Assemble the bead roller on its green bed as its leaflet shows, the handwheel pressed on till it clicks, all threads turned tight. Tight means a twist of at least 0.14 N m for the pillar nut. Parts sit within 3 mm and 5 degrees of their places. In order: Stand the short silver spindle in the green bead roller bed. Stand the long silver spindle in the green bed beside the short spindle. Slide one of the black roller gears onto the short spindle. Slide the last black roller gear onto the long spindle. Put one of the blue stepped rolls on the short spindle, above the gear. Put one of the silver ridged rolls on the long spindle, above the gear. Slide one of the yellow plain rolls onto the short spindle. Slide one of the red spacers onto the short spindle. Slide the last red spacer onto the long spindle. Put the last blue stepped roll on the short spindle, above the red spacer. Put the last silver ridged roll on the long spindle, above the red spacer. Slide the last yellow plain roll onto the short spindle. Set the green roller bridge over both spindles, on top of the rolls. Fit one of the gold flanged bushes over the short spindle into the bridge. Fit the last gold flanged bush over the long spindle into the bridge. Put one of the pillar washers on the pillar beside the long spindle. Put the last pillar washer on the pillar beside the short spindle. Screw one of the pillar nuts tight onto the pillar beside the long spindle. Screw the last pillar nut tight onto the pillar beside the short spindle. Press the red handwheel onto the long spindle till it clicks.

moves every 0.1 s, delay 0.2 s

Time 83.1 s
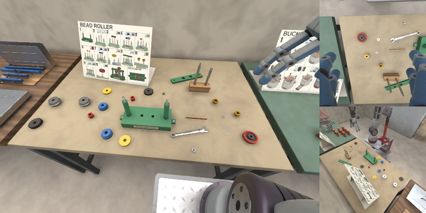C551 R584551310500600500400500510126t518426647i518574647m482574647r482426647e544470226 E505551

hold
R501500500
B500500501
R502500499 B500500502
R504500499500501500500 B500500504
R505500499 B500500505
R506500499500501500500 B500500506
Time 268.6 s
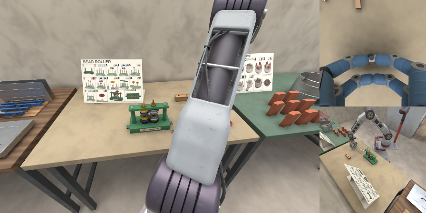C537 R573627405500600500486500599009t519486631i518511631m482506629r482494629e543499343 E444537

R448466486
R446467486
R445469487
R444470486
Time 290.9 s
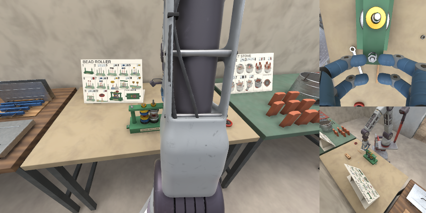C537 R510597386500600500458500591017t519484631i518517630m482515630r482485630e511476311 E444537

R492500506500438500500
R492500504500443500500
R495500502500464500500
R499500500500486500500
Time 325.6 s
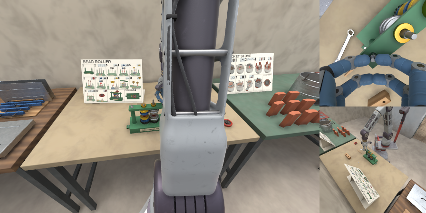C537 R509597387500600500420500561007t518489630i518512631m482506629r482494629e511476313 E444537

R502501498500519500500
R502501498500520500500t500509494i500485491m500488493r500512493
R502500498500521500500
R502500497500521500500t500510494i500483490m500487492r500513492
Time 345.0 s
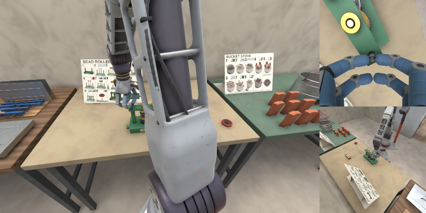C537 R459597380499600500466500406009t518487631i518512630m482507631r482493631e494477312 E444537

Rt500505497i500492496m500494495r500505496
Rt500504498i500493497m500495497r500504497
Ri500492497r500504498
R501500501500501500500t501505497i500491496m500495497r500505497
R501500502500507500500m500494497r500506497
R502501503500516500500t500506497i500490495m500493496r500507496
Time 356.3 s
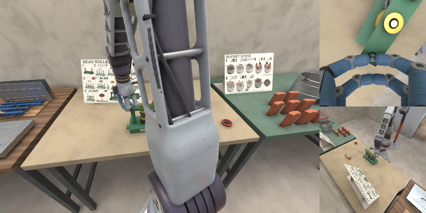C537 R460597375500600500566500424007t519489631i518512631m482505629r482495629e495476309 E444537

R503501499500471500500t500498500
R505501498500460500500t500498500i500502500m500501499r500499499
R507500498500451500500t500496500i500503500m500502499r500498499
R508501498500444500500t500495500i500505500m500507500r500493500
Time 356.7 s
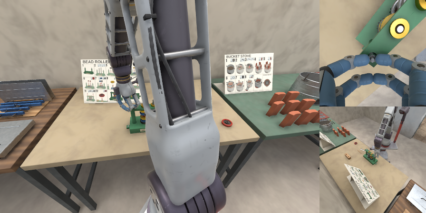C537 R461597374500600500585500448010t519487631i518514631m482507630r482493630e496476308 E444537

R509500500500441500500t500498500m500507501r500492501
R509500502500440500500i500501500m500506502
R508500504500440500500m500504501
R507500505500440499500
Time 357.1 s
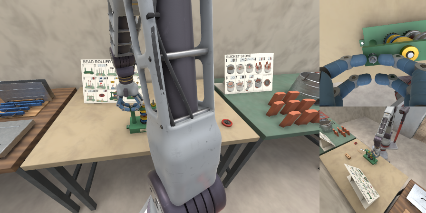C537 R465597374500600501597500526018t519483631i518518631m482513630r482487630e497475307 E444537

R506500506500441499500r500499500
R504500508500440500500
R502500509500440500500
R501500509500440499500
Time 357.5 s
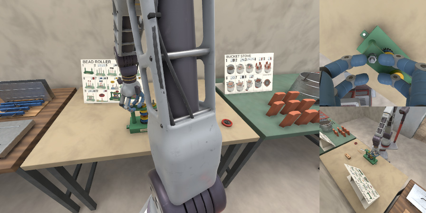C537 R468597376500600500543500590016t519484631i518517631m482516630r482485630e498476309 E444537

R499500509500440499500
R497500509500441500500
R495500507500441500500
R493500506500440499500
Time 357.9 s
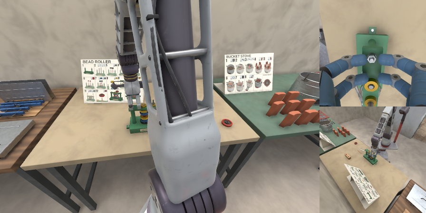C537 R468597380500600500459499591016t519484631i518517631m482516630r482484630e497477311 E444537

R492500504500440499500
R492500503500440500500
R491500501500440500500
R491500499500440500500
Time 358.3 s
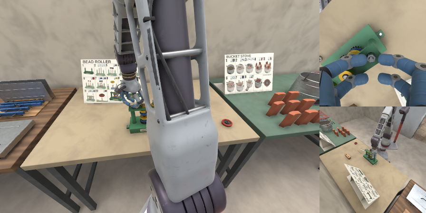C537 R465597382500600500404500528016t519484631i518517631m482516630r482484630e496477313 E444537

R491500497500441500500
R492500496500441500500
R493500494500440499500
R495500493500444499500
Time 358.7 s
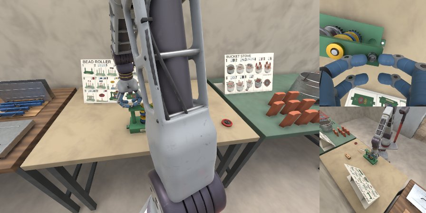C537 R461597382499600500416500445016t519484631i518517631m482516630r482484630e494478313 E444537

R497500495500464500500
hold
hold
R501500500500500500500
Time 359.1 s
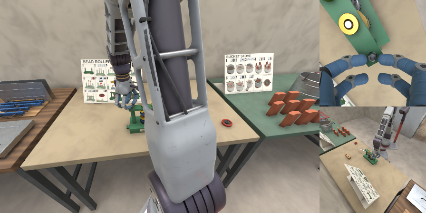C537 R459597380500600500466500406016t519484631i518517631m482516630r482484630e494477312 E444537

hold
R500500500
Rt500502500i500498500m500498500r500502500
Rt500505500i500495500m500495500r500505500
Rt500505500i500494500
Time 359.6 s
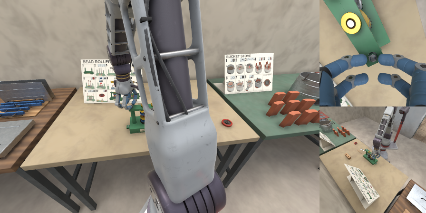C537 R459597380500600500467500406016t519484631i518516631m482516630r482485630e494477312 E444537

Rt500504500i500494500m500495500r500505500
Rt500501500i500499499m500495500r500505500
Rt500498500m500495500r500505500
Ri500500499m500495500r500505500
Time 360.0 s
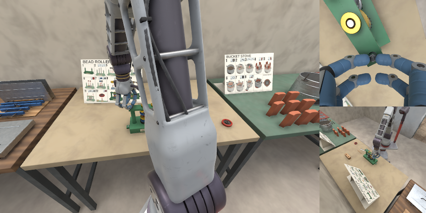C537 R459597380500600500466500406008t519488631i518513632m482510630r482490631e494477312 E444537

Rt500500499i500499500m500499500r500501500
R500500500500501500500t500505498i500494497m500496497r500504497
R501500501500508500500t500505498
R501500503500517500500i500493497m500496497r500504497
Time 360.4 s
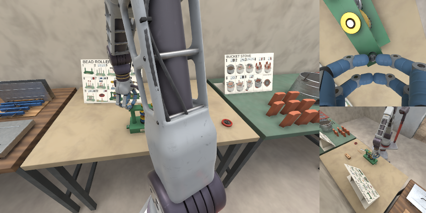C537 R459597380500600500466500406008t519488630i518512631m482507630r482493631e494477312 E444537

R502500504500529500500t500505498m500495498r500505498
R504500505500540500500i500492496m500495497r500505497
R506501505500550501500t500506497i500491496m500494497r500506497
R507501505500556501500t500507496i500490495m500493496r500507496
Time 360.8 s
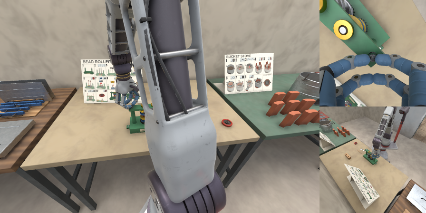C537 R460597381500600500432500426007t519489631i518512631m482506629r482494630e494478313 E444537

R508501503500559500500i500489494m500492496r500508496
R509501501500560500500t500508495i500488493m500491495r500509495
R509501499500560500500
R508501497500560500500t500509495i500487493m500490494r500510494
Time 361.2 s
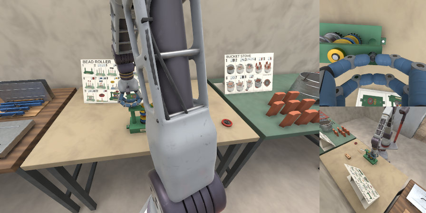C537 R464597383500600500400500501007t519489631i518512631m482506630r482494630e495478314 E444537

R507501496500560500500t500509494i500486492m500489493r500511493
R506501494500560500500
R505501493501560500500t500511493i500485491m500488492r500513492
R503501492501560500500
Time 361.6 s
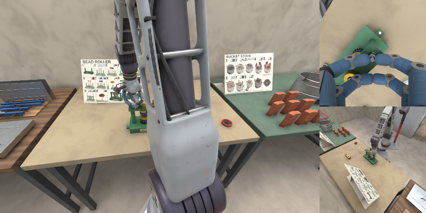C537 R467597381500600500436500577007t519488631i518511631m482506629r482494630e497477312 E444537

R500501491500560500500t499512493i500483490m500486491r500514491
R498501491500560501500
R496501492500560500500t500513492i500482489m500485490r500515490
R495501492500560500500i500481488m500484489r500516489
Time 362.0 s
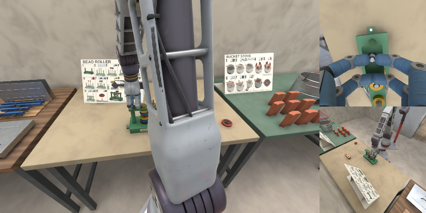C537 R468597377499600500517500599007t518488631i518511631m482506629r482494630e498476309 E444537

R493501493500560500500t500514491i500480487m500483488r500517488
R492501495500559500500
R491501497500559500500t500515490i500479485m500482487r500518487
R490501498500560500500
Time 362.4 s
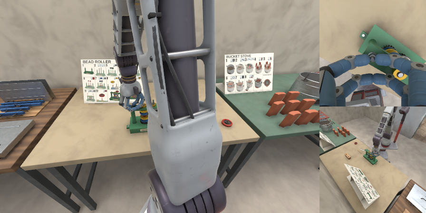C537 R466597374500600500586500551007t518489631i518512631m482506629r482494630e498475307 E444537

R490501500500560500500t500516489i500477484m500481486r500519486
R490501502500560500500
R491501504500560500500t500516488i500476482m500480485r500520485
R492501505500555501500
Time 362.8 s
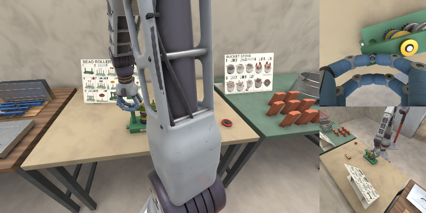C537 R462597374500600500594500467007t518489631i518512631m482505629r482495629e496476308 E444537

R495501504500535501500t501517487i500474481m500479484r500521484
R498501502500514500500
hold
hold
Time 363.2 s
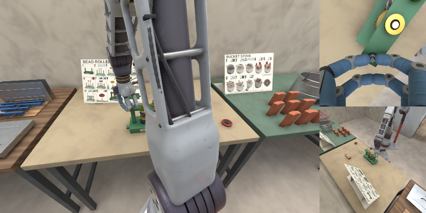C537 R460597375500600500564500423007t519489631i518512631m482505629r482495629e495476309 E444537

R500501500500497500500t499513491i500480487m500484489r500517488
R500501500500494500500t499505498i500492497m500494497r500506497
R501501499500489500500t500499500i500500501m500499500r500501500
R501501499500484500500i500501500m500501500r500499500
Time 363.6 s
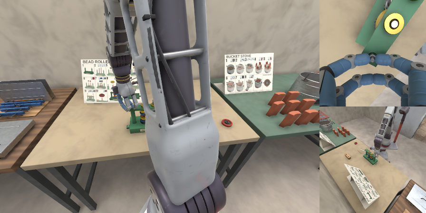C537 R460597375500600500567500425007t519489631i518512631m482505629r482495629e495476309 E444537

R503501498500472500500t500498500
R505501498500461500500t500498500i500502500m500501499r500499499
R507501498500451500500t500496500i500503500m500502499r500498499
R508501498500444500500t500495500i500506500m500507500r500493500
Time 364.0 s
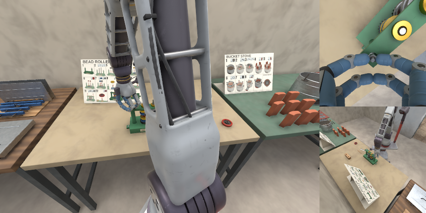C537 R462597374500600500589500455010t519487631i518513631m482507630r482493630e496476308 E444537

R509500499500441500500t499497500i500505499m500508501r500492501
R509500502500440500500i500502499
R508500504500440500500t499501500i500498500
R508500505500440499500i500498500
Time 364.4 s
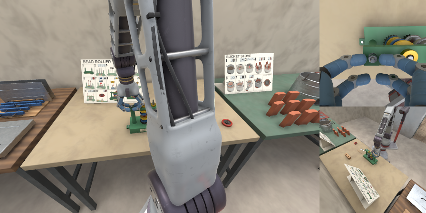C537 R465598374499600501593500536019t519483631i518518631m482514630r482486630e497475307 E444537

R506500507500440499500i500498500
R504500508500440499500r500499500
R502500509500440500500
R501500509500441500500
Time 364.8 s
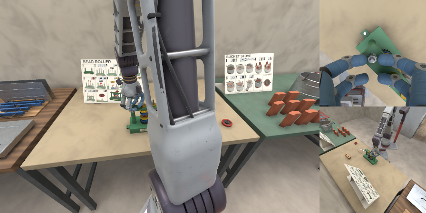C537 R468598377500600501533500594016t518484631i518516631m482515630r482485630e498476309 E444537

R499500509500441499500
R497500508500440499500
R494500507500440500500
R493500506500440500500
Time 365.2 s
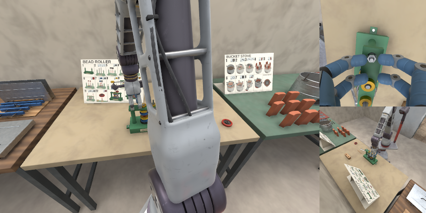C537 R467597380500600501450499586016t518484631i518516631m482516630r482484630e497477311 E444537

R492500505500440500500
R492500503500440499500
R491500501500441499500
R491500499500441500500
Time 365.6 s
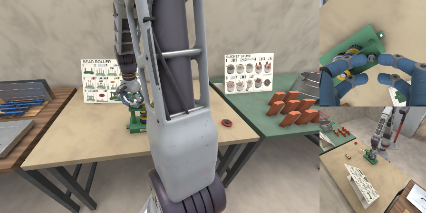C537 R464598383500600500401500517016t518484631i518516631m482516630r482484630e495478313 E444537

R491500497500440500500
R492500496500440500500
R494500494500440500500
R495500493500444500500
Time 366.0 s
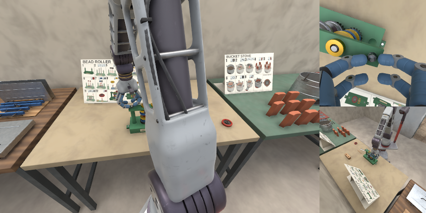C537 R461598382500600500423500436016t518484631i518516631m482516630r482484630e494478313 E444537

R497499495500464500500
hold
hold
hold
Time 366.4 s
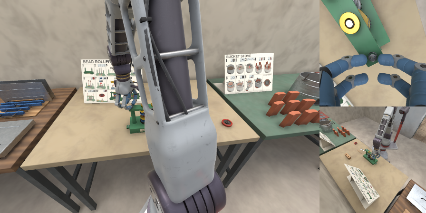C537 R459597380499600500467500406016t518484631i518516631m482516630r482484630e494477312 E444537

Rt500504499i500496499m500497500r500503500
Rt500505499i500495499m500496500r500505500
Rt500505500i500495500m500496500
Rt500504500i500495500m500495500r500505500
Rt500500501i500501500m500496500r500505500
